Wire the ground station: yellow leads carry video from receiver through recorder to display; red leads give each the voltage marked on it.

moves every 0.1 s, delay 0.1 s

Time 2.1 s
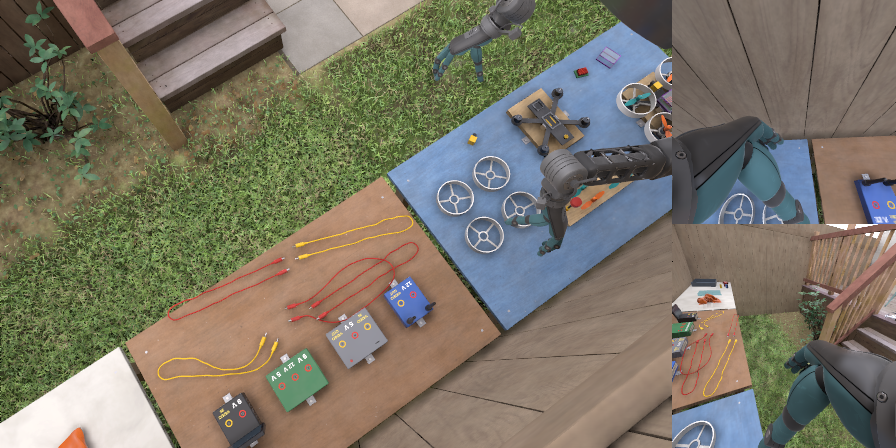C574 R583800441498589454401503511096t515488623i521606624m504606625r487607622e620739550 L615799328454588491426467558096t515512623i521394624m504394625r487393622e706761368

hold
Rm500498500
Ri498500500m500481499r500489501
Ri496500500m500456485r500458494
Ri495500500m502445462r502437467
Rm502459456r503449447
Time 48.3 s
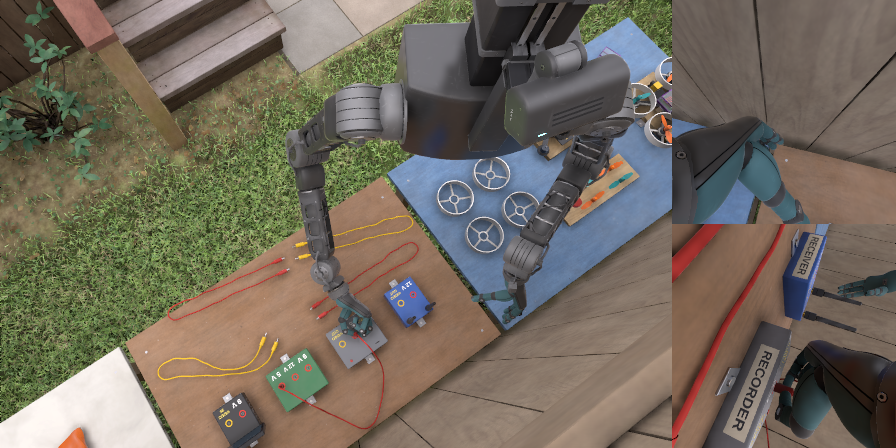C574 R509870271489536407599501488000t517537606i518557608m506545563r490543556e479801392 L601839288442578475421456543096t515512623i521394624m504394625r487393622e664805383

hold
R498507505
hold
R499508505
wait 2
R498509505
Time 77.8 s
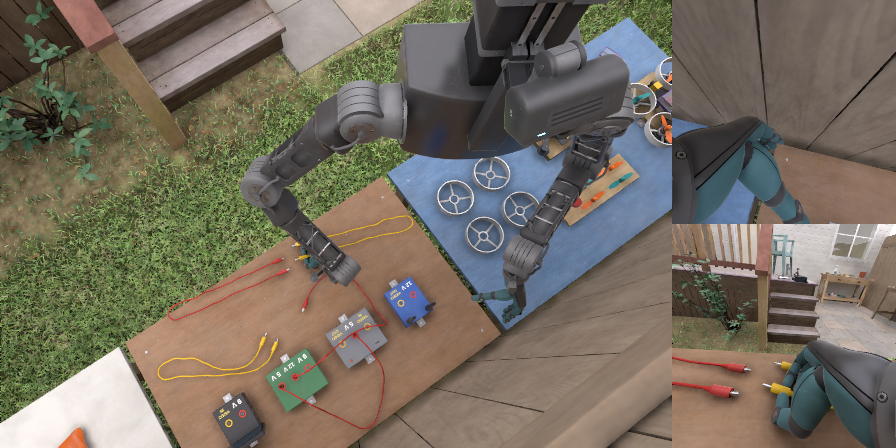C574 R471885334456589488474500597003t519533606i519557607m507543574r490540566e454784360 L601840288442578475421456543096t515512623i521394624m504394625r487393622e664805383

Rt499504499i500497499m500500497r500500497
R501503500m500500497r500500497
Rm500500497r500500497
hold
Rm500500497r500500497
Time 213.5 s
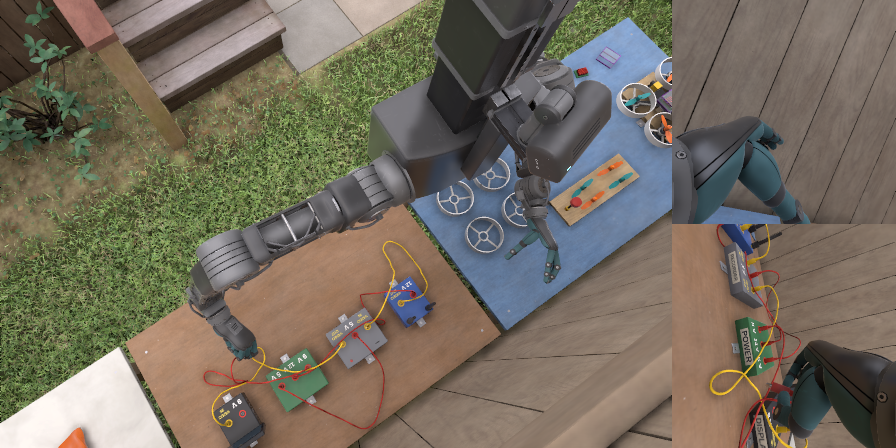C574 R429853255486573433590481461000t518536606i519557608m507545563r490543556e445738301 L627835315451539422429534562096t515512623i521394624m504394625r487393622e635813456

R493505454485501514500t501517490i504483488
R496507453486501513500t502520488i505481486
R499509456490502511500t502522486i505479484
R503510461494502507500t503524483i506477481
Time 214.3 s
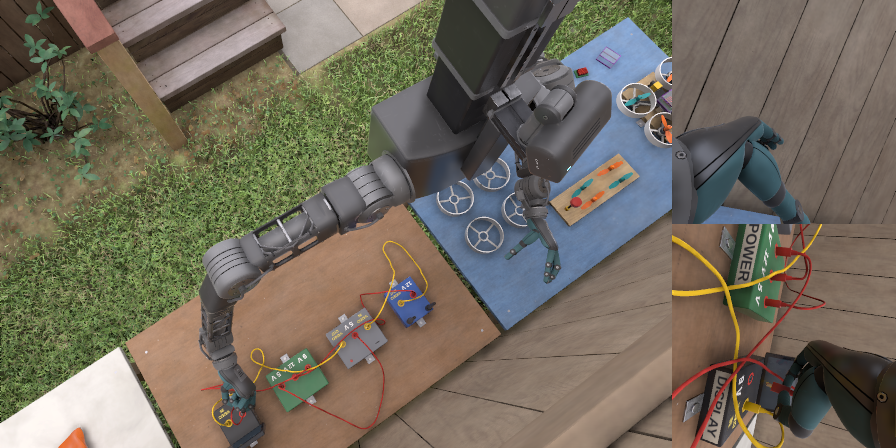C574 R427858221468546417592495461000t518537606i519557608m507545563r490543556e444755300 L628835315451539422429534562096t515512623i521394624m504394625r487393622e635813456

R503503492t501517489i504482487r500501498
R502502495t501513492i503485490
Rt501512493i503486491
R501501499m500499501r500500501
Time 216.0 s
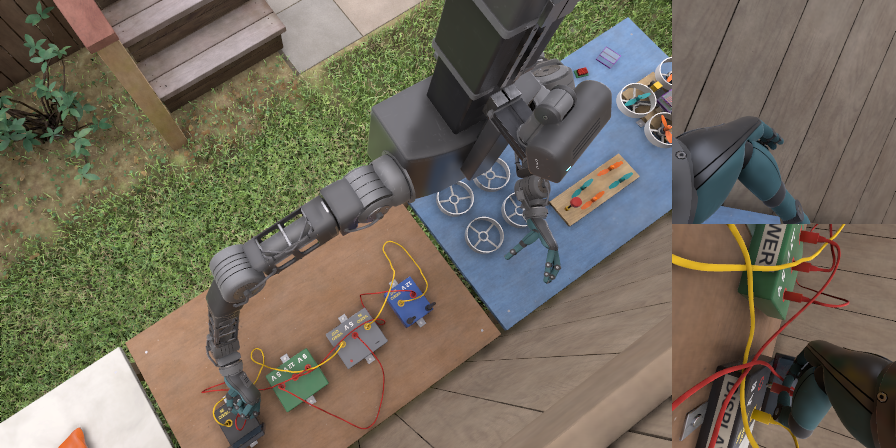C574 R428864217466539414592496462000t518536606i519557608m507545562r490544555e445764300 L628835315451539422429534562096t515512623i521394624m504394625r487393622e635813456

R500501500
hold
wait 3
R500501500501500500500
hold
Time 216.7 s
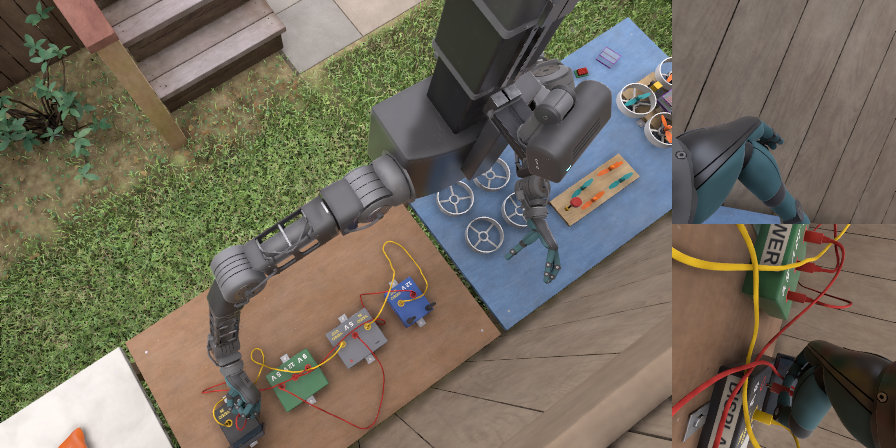C574 R428864217466538414592496462000t518536606i519557608m507545562r490544555e445765300 L628835315451539422429534562096t515512623i521394624m504394625r487393622e635813456

R500502500
R500503500
R500504500
R500504500
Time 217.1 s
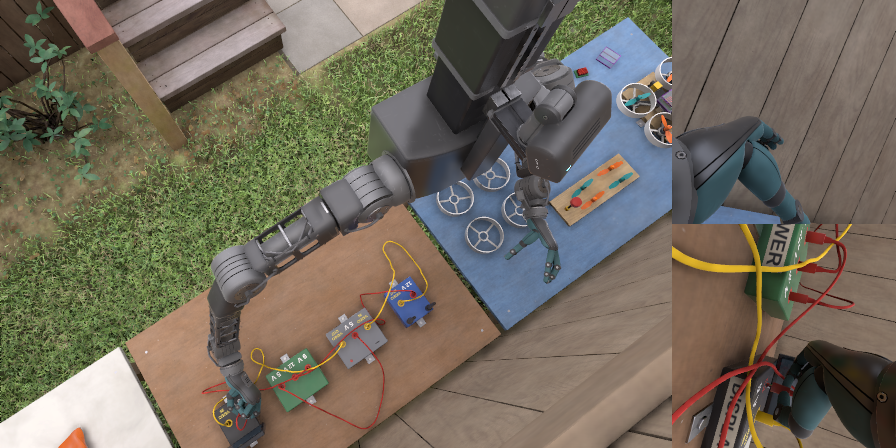C574 R428865217466539414592496462000t518536606i519557608m507545562r490544555e445766300 L628835315451539422429534562096t515512623i521394624m504394625r487393622e635813456

Rt501514492i503487492r500499500
Rt502515491i503485491m500500501
Rt502518489i504483489
Rt503521487i505480487
Rt503523484i505478484
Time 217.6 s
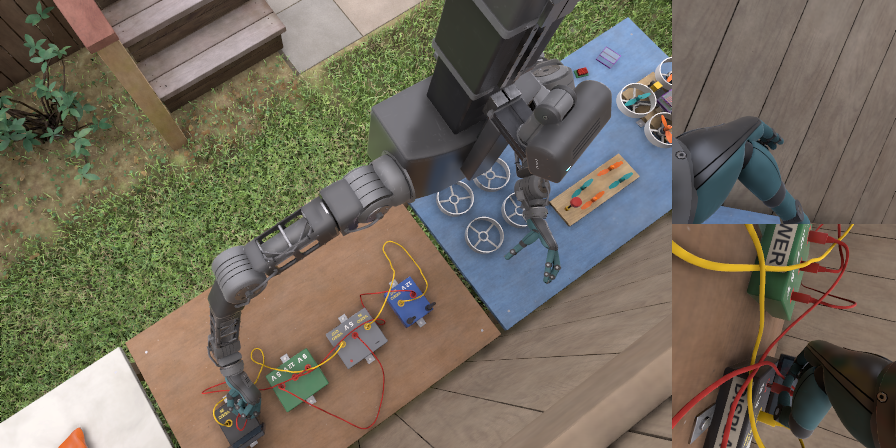C574 R428866216466539414592496462000t518536606i518557608m507545563r490543555e445767300 L627835315451539422429534562096t515512623i521394624m504394625r487393622e635813456

Rt504525482i506476481
Rt504528479i506474478
hold
hold
hold
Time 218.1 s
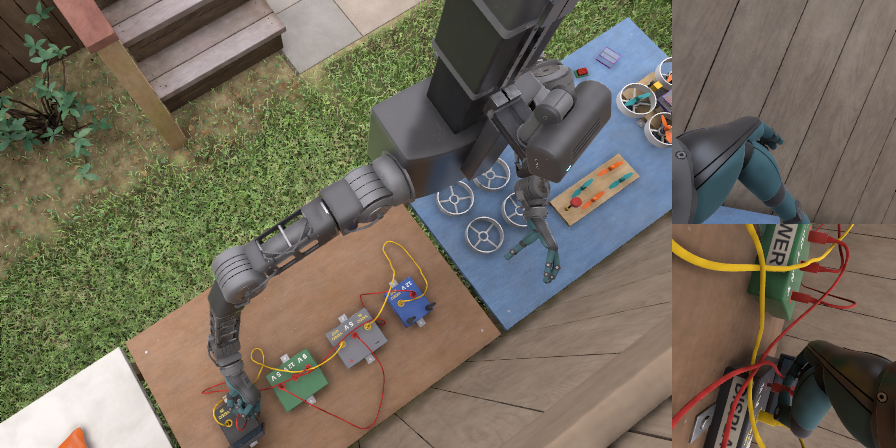C574 R428866216466539414592496462000t518537606i519557608m507545563r490543555e445767300 L627835315451539422429534562096t515512623i521394624m504394625r487393622e635813456

R500502501
R501504501
R501506502
R502508503
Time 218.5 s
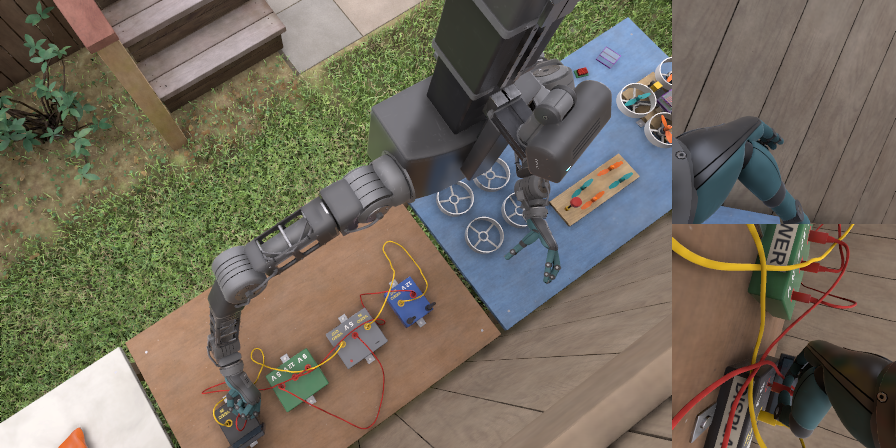C574 R428866216466538414592496462000t518537606i519557608m507545563r490543555e445767300 L627835315451539422429534561096t515512623i521394624m504394625r487393622e635813456

R502509505
R502509505
R502510506
R503510506
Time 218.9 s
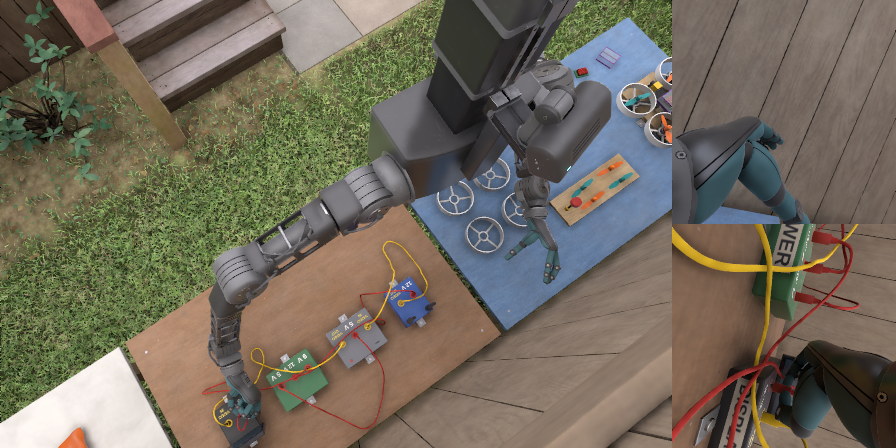C574 R428867216466538414592496462000t516537606i518557608m507545563r490543555e445768300 L627835315451539422429534561096t515512623i521394624m504394625r487393622e635813456

R502508505
hold
R502508505
hold
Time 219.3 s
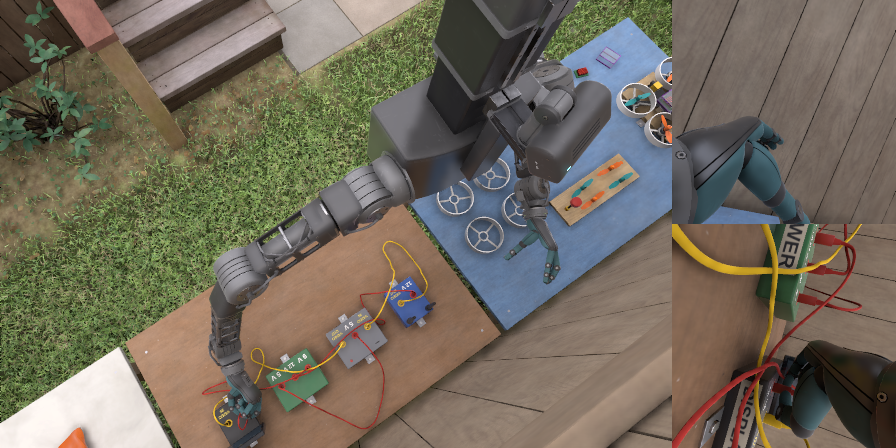C574 R428868217466538414592496462000t516537606i518557608m507545563r490543555e446769300 L627835314451539422429534561096t515512623i521394624m504394625r487393622e635813456

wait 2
R502505504
R501503503
R501501502
R500499501
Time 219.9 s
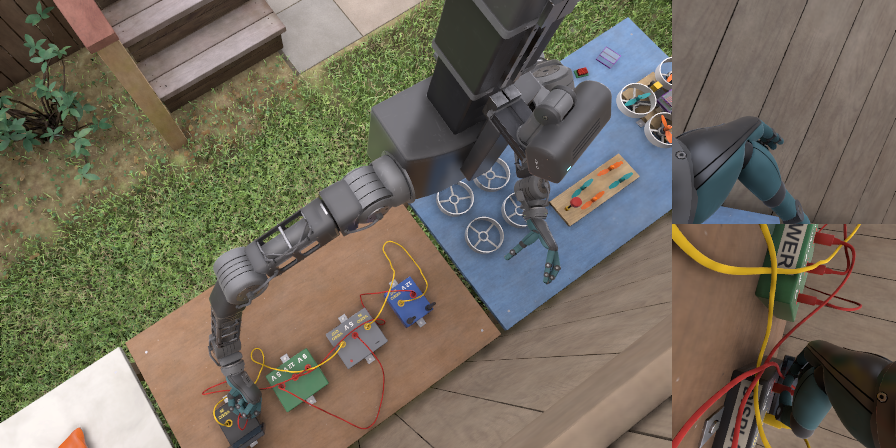C574 R428868217466538414592496462000t516537606i518557608m507545563r490543555e446769300 L627835315451539422429534561096t515512623i521394624m504394625r487393622e635814456

R500499500
R500499500
Rt505525482i506475481m500500499
Rt504521486i505478485m500501498r500501499
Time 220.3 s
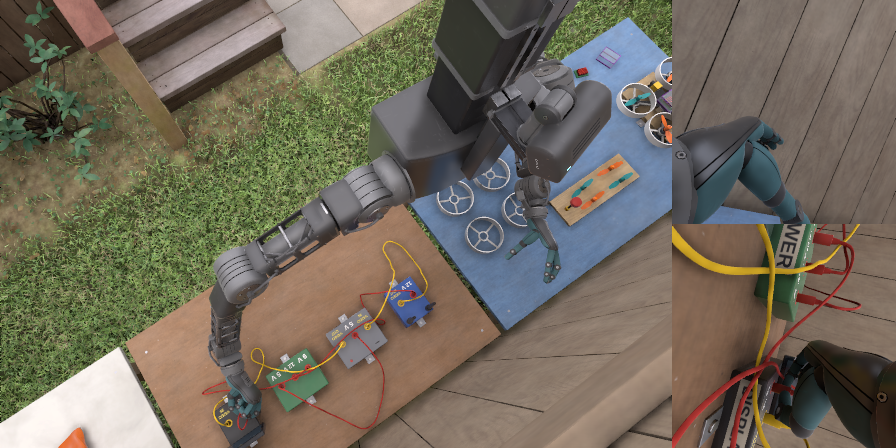C574 R428868217466539414592496462000t517537606i519557608m507545563r490543555e446768300 L628835315451539422429534562096t515512623i521394624m504394625r487393622e635814456

Rt503518489i504481488
Rt502514492i503485491
Rm500499501
Ri503485491r500500501
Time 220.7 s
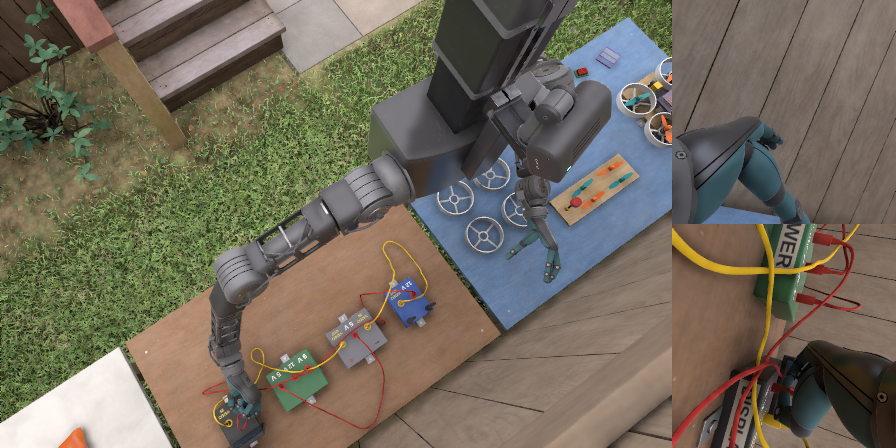C574 R428868217466539414592496462000t518536606i519557608m507546561r490544555e445768300 L628835315451539422429534562096t515512623i521394624m504394625r487393622e635813456

Rr500499501
Rt501510495i502491494m500499503r500498503
Rt500500499i500501497m500498507r500497506
Rt500492501i499509499m500499507r500499507
Rt499490502i498510500m500500506r500500507
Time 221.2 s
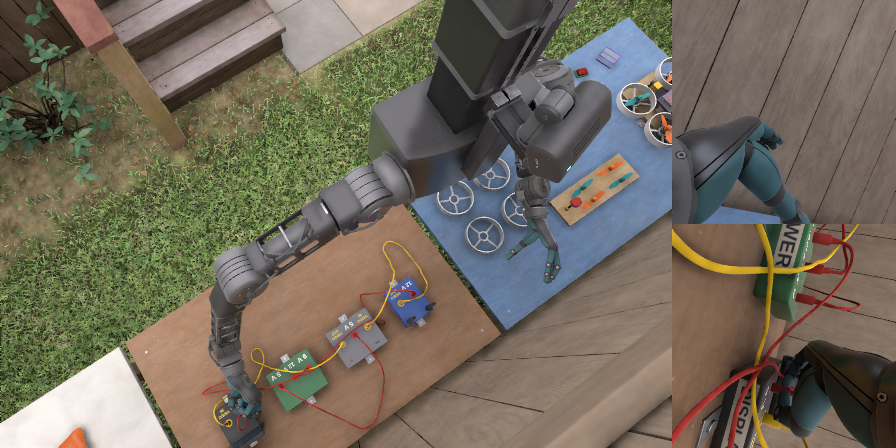C574 R428868216466539414592496462000t518536606i520558608m507544565r490542558e445768300 L628835315451539422429534562096t515512623i521394624m504394625r487393622e635813456

Rt500490502i498509501m500500506r500499505
Rt500497499i499503500
hold
Ri500499500
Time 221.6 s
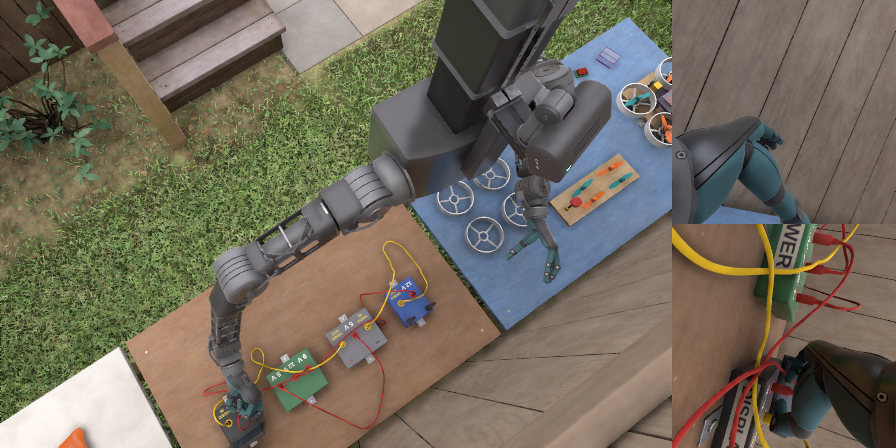C574 R428868217466539414592496462015t518526608i517568608m507543573r490540565e445768300 L628835315451539422429534562096t515512623i521394624m504394625r487393622e635813456

Ri500499500
hold
R500499502
R501499506
R501498511
R501496516
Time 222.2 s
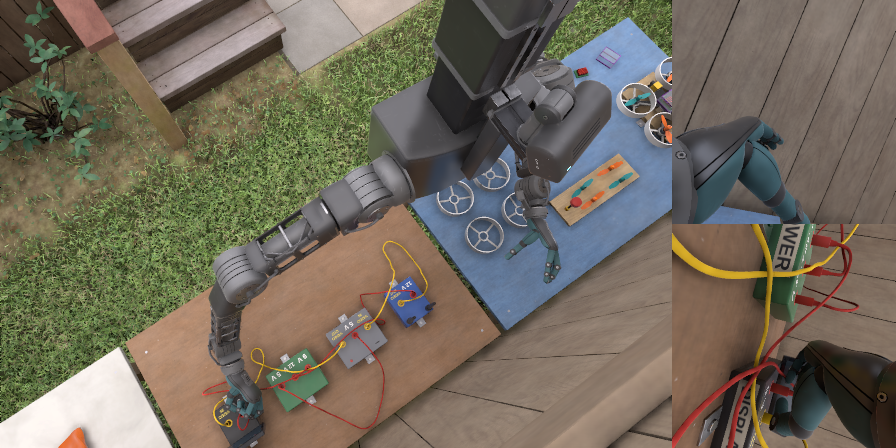C574 R428867218466539414592496462013t518527606i517567608m507543574r490540566e445767300 L628835315451539422429534562096t515512623i521394624m504394625r487393622e635813456

R501492523
R500486530
R497477534502500499500
R493469534505500497500
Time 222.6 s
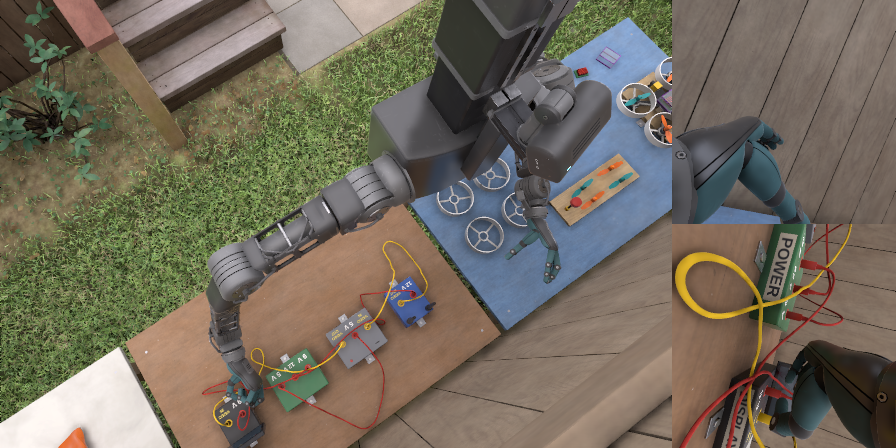C574 R429864227466539414592496462013t518527606i517567608m507543574r490540566e444760300 L628835315451539422429534562096t515512623i521394624m504394625r487393622e635813456

R487463529509499496500
R482462523512499495500
R477463517515499494500
R473466513517499493500
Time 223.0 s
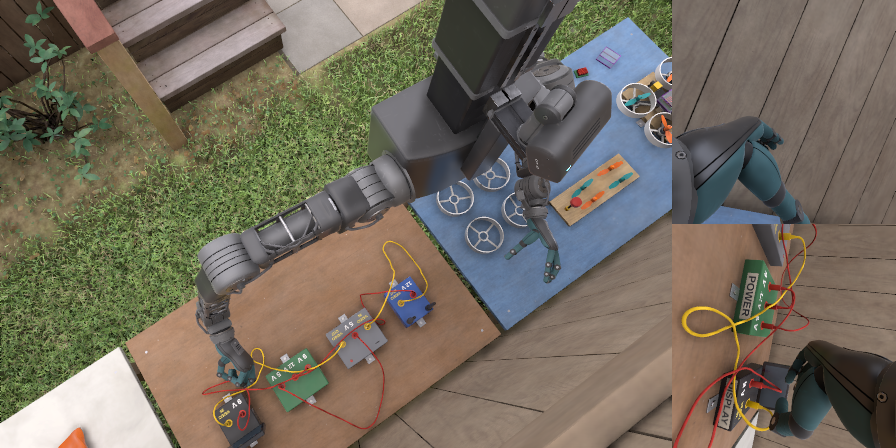C574 R424850240469550419592496462013t518527606i517567608m507543574r490540566e445741301 L627835315451539422429534562096t515512623i521394624m504394625r487393622e635813456

R470470511518500493500
R469473511519501493500
R473477511517501493500
R478481512514501495500
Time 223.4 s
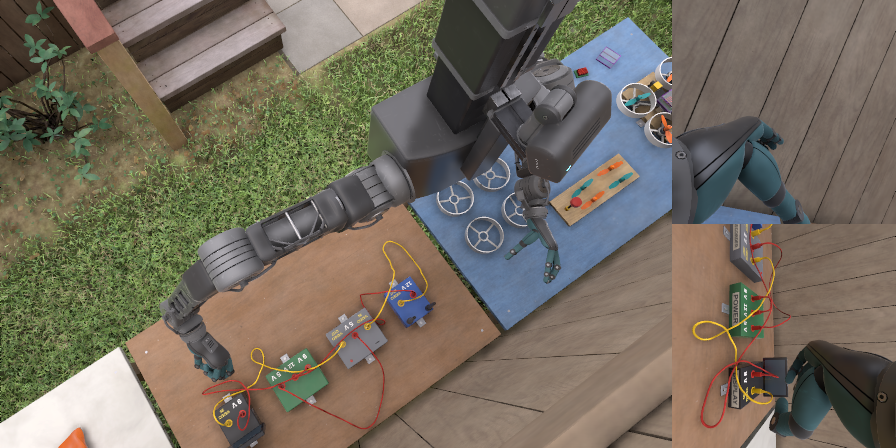C574 R413838246476572436592497461013t518527606i517567608m507543574r490540566e449729300 L627835315451539422429534562096t515512623i521394624m504394625r487393622e635813456

R484485512510501497500
R489488510506501498500
R494492507503500499500
R497496504502500500500
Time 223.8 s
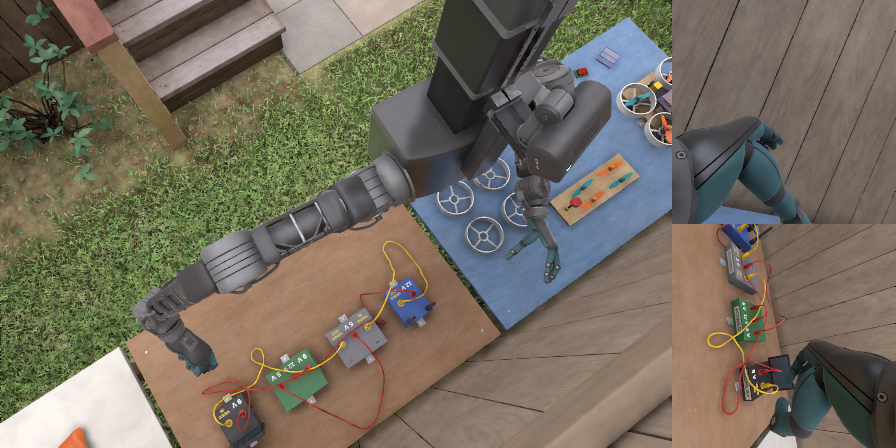C574 R406831252480583448592497460013t518527606i517567608m507543574r490540566e451727298 L627835315451539422429534562096t515512623i521394624m504394625r487393622e635813456

R499498501
hold
hold
hold
